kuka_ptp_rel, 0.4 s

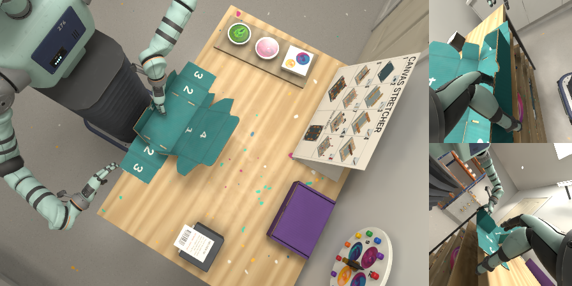R joints 2 38 14 100 147 -101 -47, 367 -283 897, 16 65 -75, 15 73 67, 81, tips 17 -11 103, 18 90 104, 4 90 105. L joints 88 50 -97 124 70 -59 69, 368 52 874, -12 16 -98, -59 78 20, 81, tips 13 9 103, 18 -89 104, 4 -92 104. Torso joints 252. Base. Camera 726 -166 1902, -9 17 -98, 86 50 1

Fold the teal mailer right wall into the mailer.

R: PTP_REL {A1 -1.72, A2 -7.48, A3 2.96, A4 -16.20, A5 13.47, A6 -7.74, A7 -11.73}
R: SET_thumb({thumb_x -3.3, thumb_y 0.1, thumb_z -0.4})
L: PTP_REL {A1 0.02, A2 0.08, A3 0.02, A4 -0.21, A5 0.53, A6 0.45, A7 -0.70}
L: SET_thumb({thumb_x -0.2, thumb_y -3.5, thumb_z 1.0})
L: SET_middle({middle_x 0.5, middle_y 1.2, middle_z 0.5})
